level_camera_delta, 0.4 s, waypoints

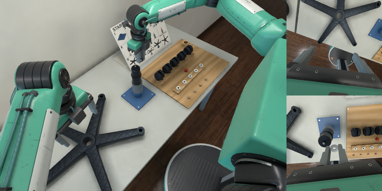R -32 571 617, 0 100 0, 61 0 79, 22. L -201 457 217, 0 100 0, 52 0 85, 110. Base. Camera 843, -3 82 57, 100 3 0

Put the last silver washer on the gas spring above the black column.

R472507481500496500478 L500500500 B500500500
